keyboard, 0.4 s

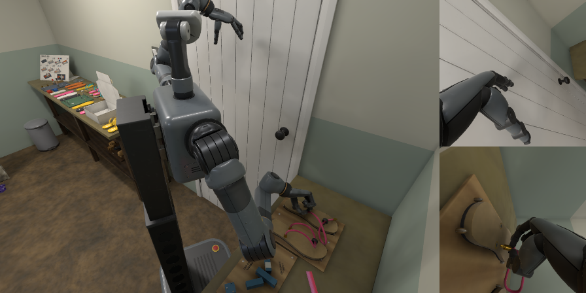R 359 804 614, 40 67 -63, 89 -11 44, 0, tips 17 36 107, 25 54 109, 6 44 67, -13 42 60. L 32 189 1116, 18 95 27, -98 19 2, 96, tips 17 13 122, 29 -106 123, 6 -107 125, -18 -107 121. Base. Camera 848, -2 58 81, 100 3 0

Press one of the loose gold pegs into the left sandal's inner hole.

R> d2 f2 s1 k1 l1
